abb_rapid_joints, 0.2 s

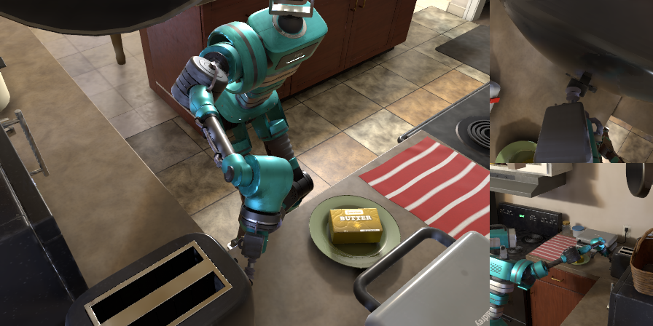R joints -27 133 32 45 -79 60 -137, 591 -537 86, 36 -50 -79, -79 -62 4, 40. Torso joints 388. Camera 907 -781 754, -57 43 -70, 60 80 0
MoveAbsJ [-26.7,132.9,32.0,44.8,-79.2,59.9,-136.6], vmax, fine, tool0;
g_MoveTo 40.0;
Set_torso [387.8];

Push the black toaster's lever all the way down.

MoveAbsJ [-26.9,132.8,32.0,44.6,-79.1,59.8,-136.9], vmax, fine, tool0;
